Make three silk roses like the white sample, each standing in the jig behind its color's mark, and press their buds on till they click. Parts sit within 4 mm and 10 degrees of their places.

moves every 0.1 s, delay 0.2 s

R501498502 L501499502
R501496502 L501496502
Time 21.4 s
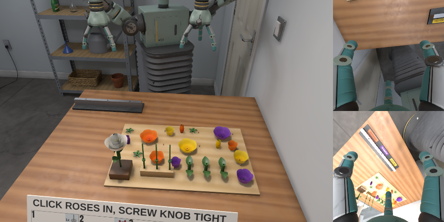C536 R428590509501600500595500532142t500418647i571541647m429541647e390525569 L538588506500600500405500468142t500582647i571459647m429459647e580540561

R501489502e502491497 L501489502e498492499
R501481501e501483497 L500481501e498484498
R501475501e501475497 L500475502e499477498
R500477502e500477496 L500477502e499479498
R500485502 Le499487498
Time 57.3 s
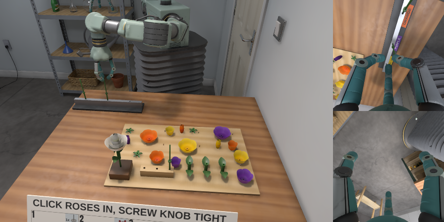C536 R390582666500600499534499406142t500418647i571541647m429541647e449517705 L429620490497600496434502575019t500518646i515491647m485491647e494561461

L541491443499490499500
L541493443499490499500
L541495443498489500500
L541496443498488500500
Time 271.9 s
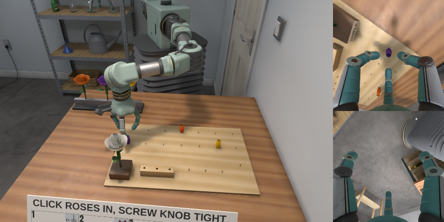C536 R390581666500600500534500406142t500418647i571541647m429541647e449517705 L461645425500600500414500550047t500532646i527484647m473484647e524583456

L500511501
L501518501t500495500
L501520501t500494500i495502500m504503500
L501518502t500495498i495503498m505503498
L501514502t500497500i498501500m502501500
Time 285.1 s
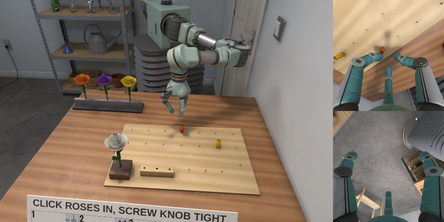C536 R390581666500600500534500406142t500418647i571541647m429541647e449516705 L514639444499600500402499520030t500523646i520488646m480489646e574589477

L504508499499499500500
hold
hold
hold
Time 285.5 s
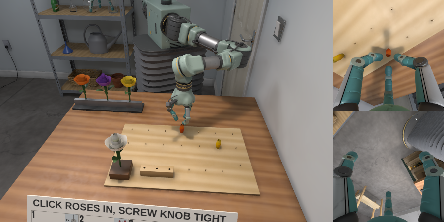C536 R390582666500600500534500406142t500418647i571541647m429541647e449516705 L518645442500600500402500518030t500523646i520488646m480489646e577590480

hold
hold
hold
hold
L501498502
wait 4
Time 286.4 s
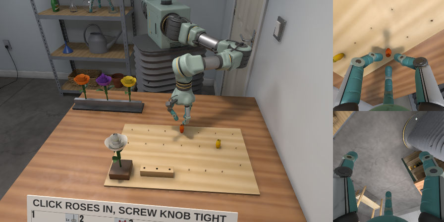C536 R390581666500600500534500406142t500418647i571541647m429541647e449516705 L518645442500600500402500517030t500523646i520488646m480489646e577591480

L501505500
L501511500
L501518500
L501520501
L501518501e498511500
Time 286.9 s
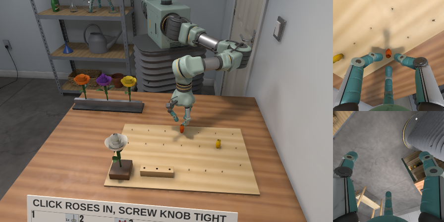C536 R390581666500600500534500406142t500418647i571541647m429541647e449516705 L518647442500600500402500518030t500523646i520488646m480489646e577591480

L500514501e499508500
L500508501e499507500
hold
hold
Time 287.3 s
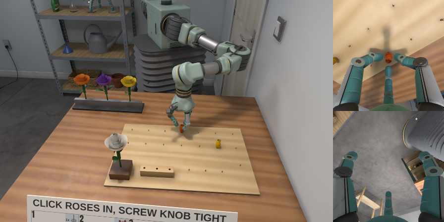C536 R390582666500600500534500406142t500418647i571541647m429541647e449516705 L518653442500600500402500517030t500523646i520488646m480489646e577594480

hold
Lt500496500i497502500m503502500
Lt500495500i496502500m504502500
Li496502500
Lt500495500i496502500m504502500
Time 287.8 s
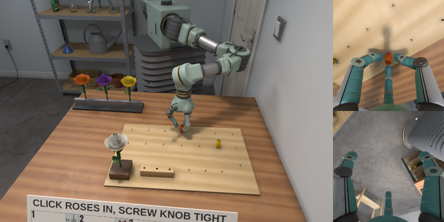C536 R390581666500600500534500406142t500418647i571541647m429541647e449517704 L518654442500600500402500517029t500522646i520489646m481489646e577594480

Lt500495500i496502500m504502500
Li496502500m504502500
Lt500495500i496503500m504502500
Lt500495500i496503500m504503500
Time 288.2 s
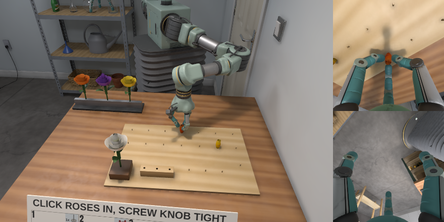C536 R390581666500600500534500406142t500418647i571541647m429541647e449517704 L518654442500600500402500517018t500516646i515491646m485491646e577594480

Lt500498499i497502498m504502498
Lt500492495i489507493m511507493
Lt500487492i482511488m518511488
Lt500485491i481511487m519511487
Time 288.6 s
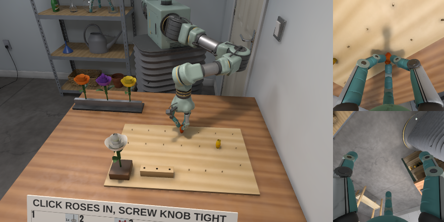C536 R390582666500600500534500406142t500418647i571541647m429541647e449517704 L518654442500600500402500517013t500513647i513492647m487492647e577594480

L501497501
L501488501i482510488
L499477502
L492462505500498500500
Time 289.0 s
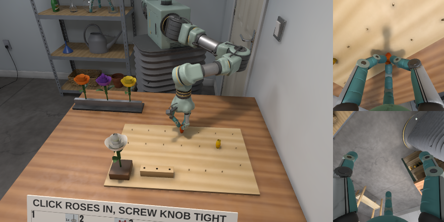C536 R390581666500600500534500406142t500418647i571541647m429541647e449517704 L518654442500600500402500517009t500512646i511493646m488494646e577594480

L483451510500497500500e491485490
L471447516500496500500e482484483
L462448521500495500500e474486478
L454453525500494500500e467486474
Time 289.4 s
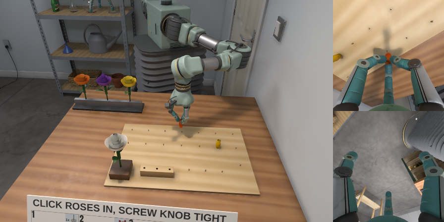C536 R390581666500600500534500406142t500418647i571541647m429541647e449517704 L516645443500600500401500516009t500512646i511493646m488494646e576591479

L450456528501494500500e461489472
L447461530501493500500e454489470
L446464531501493500500
L444467532500492500500
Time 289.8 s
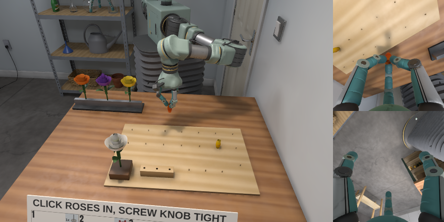C536 R390581666500600500534500406142t500418647i571541647m429541647e449517704 L502629450500600500401500510009t500512646i511493646m488494646e567586472

L443469532500492500500
L442471533500492500500
L442473532500492500500
L441475533500492500500
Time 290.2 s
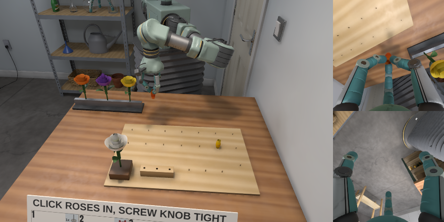C536 R390582666500600500534500406142t500418647i571541647m429541647e449517704 L484618460500600500400500502009t500512646i511493646m488494646e550583462

L441476533500491500500e428482489
L441477534500491500500i483511489m519509488e427480494
L440479534500491500500
L440480534500492501500
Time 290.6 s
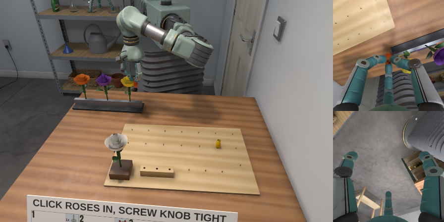C536 R390582666500600500534500406142t500418647i571541647m429541647e449517705 L465610470500600500400500493009t500512646i511493646m488494646e528578456

L439482534500492501500e429482508
L439484534500492501500e432482512
L439486534500492501500e431483517
L439488534500492501500
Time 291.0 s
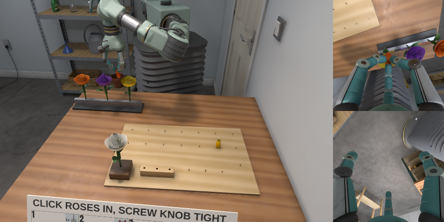C536 R390582666500600500534500406142t500418647i571541647m429541647e449517705 L445604480500600500401500483009t500512646i511493646m489494646e506572457

L439490534500493500500e435486525
L438493534500493500500e437486529
L438497534500494501500
L441503533500494501500
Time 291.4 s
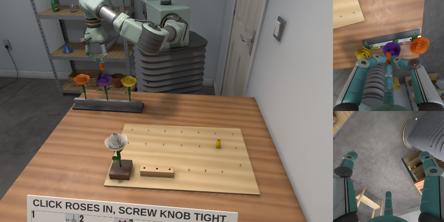C536 R390582666500600500534500406142t500418647i571541647m429541647e449517705 L425600491500600500403500474009t500512646i511493646m489494646e484567462

L446510530500495501500
L460517522
L475519515500498501500
L489515507
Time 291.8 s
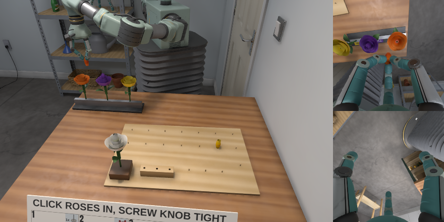C536 R390582666500600500534500406142t500418647i571541647m429541647e450517705 L407600500501600500405501469009t500512645i511493646m489494646e465564472

L497508502500499501500
hold
hold
hold
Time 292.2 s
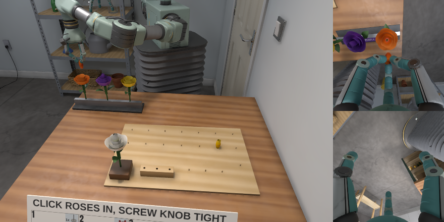C536 R390582666500600499534499406142t500418647i571541647m429541647e450517705 L398606505500600500406500466009t500512645i511493646m489494646e460567476

hold
hold
hold
L502498499
hold
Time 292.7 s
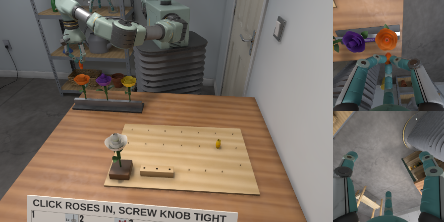C536 R390582666500600499534499406142t500418647i571541647m429541647e450517705 L398607505500600500406500466009t500512645i511493646m489494646e459567476

L502499499
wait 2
L502501491500500501500
L503504483499500502500
L503510478499500503500
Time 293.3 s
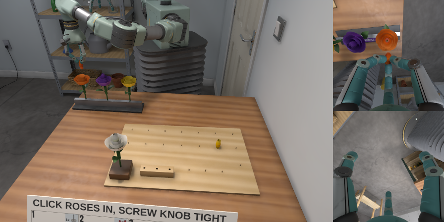C536 R390582666500600499534499406142t500418647i571541647m429541647e450517705 L399607505500600500406500466009t500512645i511493646m489494646e460567476

L503515479498500503500
L502518487
L502518493
L501516498
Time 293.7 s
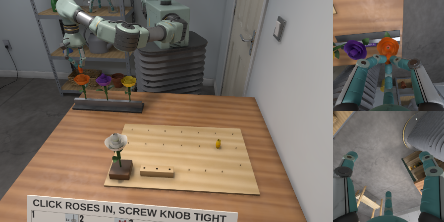C536 R390582666500600499534499406142t500418647i571541647m429541647e450517705 L399610499497600499406497466009t500512645i511493646m489494646e463569473

L501513500
L500511500
L500509500
L498508499
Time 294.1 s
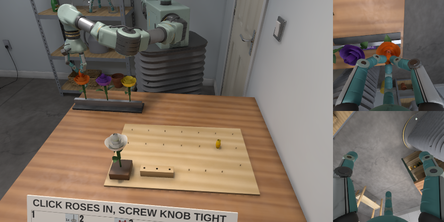C536 R390582666500600499534499406142t500418647i571541647m429541647e450517705 L399616498497600498406497466009t500512645i511493646m489494646e464573472

L496507499
L497507499
L498507500
L500508500
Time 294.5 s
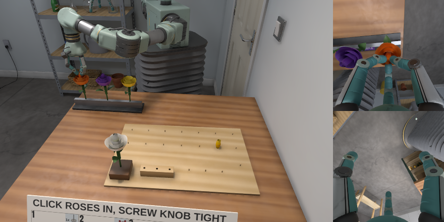C536 R390582666500600499534499406142t500418647i571541647m429541647e450517705 L398619497497600498406497466009t500512645i511493646m489494646e463575472

L501510500
hold
L502510499
hold
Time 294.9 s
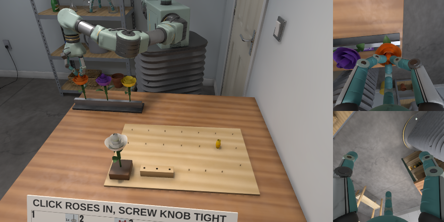C536 R391582666500600499534499406142t500418647i571541647m429541647e450517705 L397619497496600498406496466009t500512645i512493646m489494645e463576472

hold
L502504499
L502500499
L502495499
L501492499
L502492500
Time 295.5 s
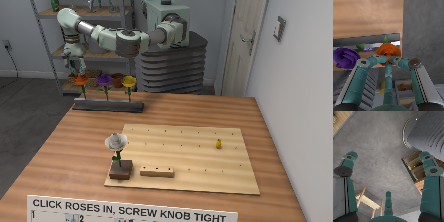C536 R390582666500600499534499406142t500418647i571541647m429541647e449517705 L397619497496600498406496466009t500512645i512494645m489494645e463576472

hold
L502496501
hold
hold
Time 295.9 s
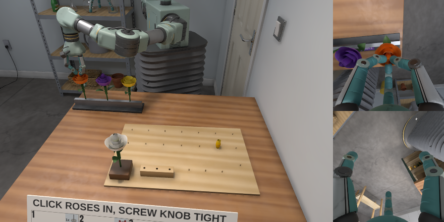C536 R390582666500600500534499406142t500418647i571541647m429541647e450517705 L397618497497600498406497466009t500512645i512494645m489494645e463574472

hold
hold
L501500500t500488494i484509490m516509490
L502502500t500491496i488507493m512507493
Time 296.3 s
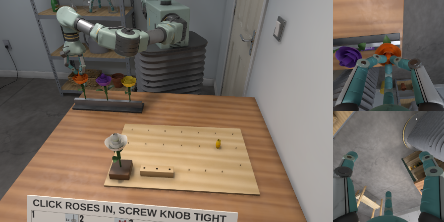C536 R390582666500600499534499406142t500418647i571541647m429541647e450517705 L397617497497600498406497466009t500512645i512494645m489494645e463574472

L501504500t500493497i490505495m509505495
L501505500t500494497i492504496m508504496e497509501
Lt500495498i494503497m507503497
Li495503498m506502498
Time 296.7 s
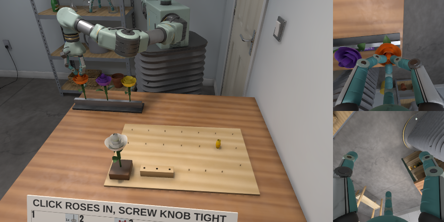C536 R390582666500600499534499406142t500418647i571541647m429541647e450517705 L397618497497600498406497466010t500513646i512494646m488494646e463575472

Lt500496498i496503498m505502498
L502500500i496502498
Lt500497498m505502498
Li496502498m504502498
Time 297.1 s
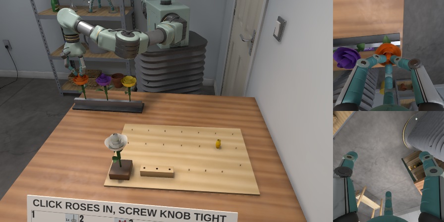C536 R390582666500600499534499406142t500418647i571541647m429541647e449516705 L397619497497600498406496466011t500513646i512493646m488494646e462576472

Lt500498499i498501499m502501499
Lt500499500i500500501m501500500
Lt500501500i501499500m499499500
Lt500501500i501499500m499499500
Lt500501500
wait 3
Lt500508500i507496500m493496500
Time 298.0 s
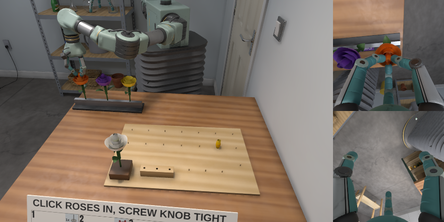C536 R390582666500600499534499406142t500418647i571541647m429541647e449516705 L397619497497600498406497466015t500515646i514492646m486492646e463577472

Lt500510500i508496500m492495500
Lt500508500i506497500m494496500
Lt500502500i502499500
hold
Lm501500500
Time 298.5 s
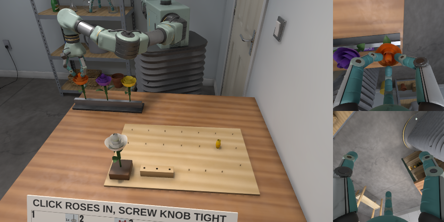C536 R390582666500600499534499406142t500418647i571541647m429541647e449516705 L397619497497600498406497466031t500523646i520488646m479488646e463577472

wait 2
L502489499
L506479497
L521472490500499500500
L539473481500498500500
L555480472
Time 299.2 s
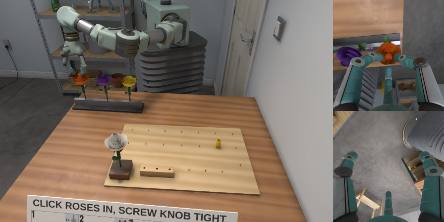C536 R390582666500600499534499406142t500418647i571541647m429541647e449516705 L398616497497600498406497466030t500523646i520488646m480488646e463575472

L564487467501497500500
L567494466501497500500
L568498466501496500500
L567501467500496500500
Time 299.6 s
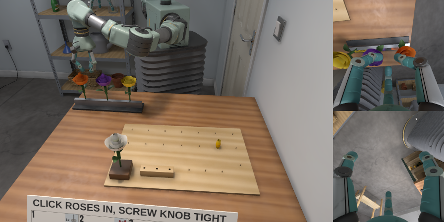C536 R390582666500600499534499406142t500418647i571541647m429541647e450516705 L414610489497600498407496464030t500523646i520488646m480488646e476571465

L567502466500496500500
L567503467500496500500
L567504467500496500500
L567506467500495500500
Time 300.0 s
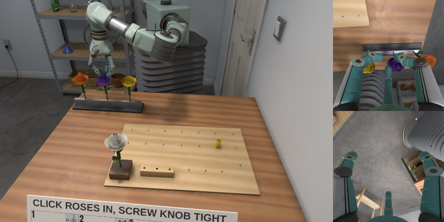C536 R390582666500600499534499406142t500418647i571541647m429541647e449516705 L436610478496600498409496459030t500523646i520488646m480488646e498573457

L567507467500495500500
L567508467501495500500
L567508467501495499500
L566509467500495499500
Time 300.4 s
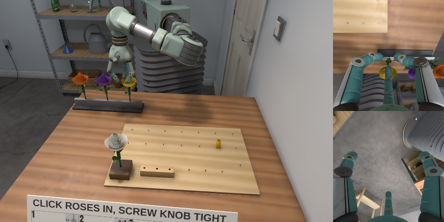C536 R390581666500600499534499406142t500418647i571541647m429541647e449516705 L457612467495600498411495455030t500523646i520488646m480488646e522576456

L566510467500495500500
L566511467500495500500
L566511467500495500500
L566512467500495500500e552511526
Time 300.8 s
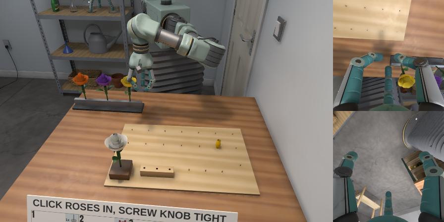C536 R390581666500600499534499406142t500418647i571541647m429541647e449516705 L478616456496600499414496450030t500523646i520488646m480488646e544581460

L566512468500495500500e549509527
L566514468500495500500e545509528
L565515468499495500500e538506526
L565516468499496500500e536505527
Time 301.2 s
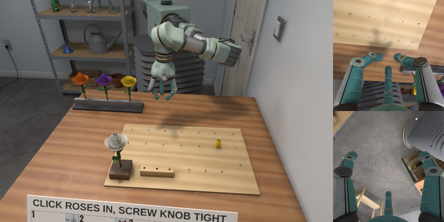C536 R390582666500600499534500406142t500418647i571541647m429541647e449516705 L499620445495600499416495445030t500523646i520488646m480488646e562584468

L565517468500496500500e530503524
L565518468500496500500e525504522
L564520468500496500500
L563523469499496500500
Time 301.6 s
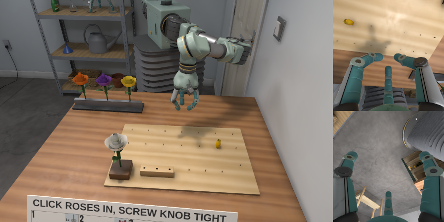C536 R390581666500600500534500406142t500418647i571541647m429541647e449517704 L520625435495600499419495441030t500523646i520488646m480488646e574586477

L561527470499496500500
L558531472
L552533475499497500500e504512504
L539532482e501514501
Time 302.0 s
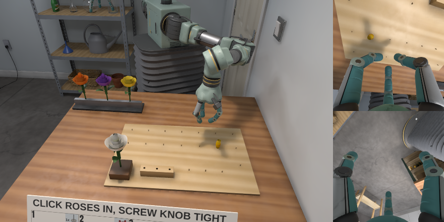C536 R390582666500600500534500406142t500418647i571541647m429541647e449516705 L540633424495600499422495438030t500523646i520488646m480488646e580588483

L526528489e500516501
L513518495
hold
hold
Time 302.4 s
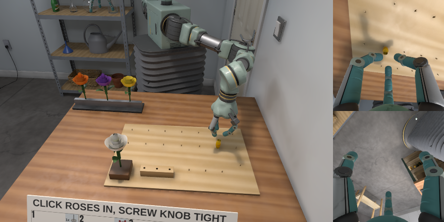C536 R390581666500600500534500406142t500418647i571541647m429541647e449517704 L552644418494600499423495436030t500523646i520488646m480488646e581592484

hold
hold
hold
hold
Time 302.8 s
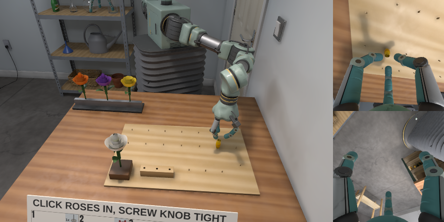C536 R390581666500600500534500406142t500418647i571541647m429541647e449517704 L553645418495600498423495436030t500523646i520488646m480488646e581593484

L499498502
hold
hold
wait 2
L502504501
